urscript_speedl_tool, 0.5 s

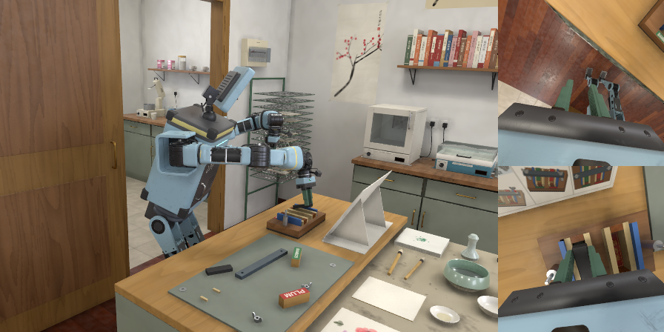R 311 635 1739, 17 94 -29, -61 -13 -78, 27. L 153 502 2081, 0 100 0, -24 0 -97, 30. Base. Camera 742, 1 26 97, 100 -4 0

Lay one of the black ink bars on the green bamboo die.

speedl(in_tool([-0.003, -0.003, 0.008, 0.01, 0.00, 0.00]), a=5) # right
rq_move(200) # right
speedl(in_tool([0.000, 0.000, 0.000, 0.00, 0.00, 0.00]), a=5) # left
rq_move(185) # left
set_base([0.000, 0.000, 0.000])
